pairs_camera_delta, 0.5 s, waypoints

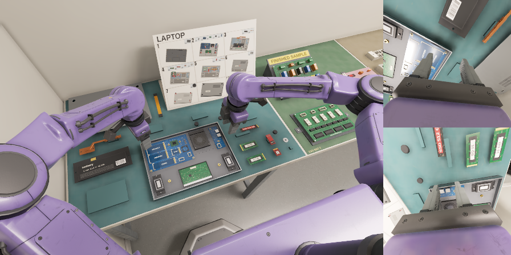R 142 -6 768, -2 54 84, 34 80 -50, 37. L -179 39 730, -2 53 85, -62 -67 41, 67. Base. Camera 712, 2 -54 -84

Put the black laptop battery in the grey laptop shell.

R: position x=+0 y=+0 z=+0 | L: position x=-44 y=+20 z=-14 rotation rx=+0.9 ry=-27.9 rz=-43.5 | base forward=+0 left=+0 turn_left=+0.0
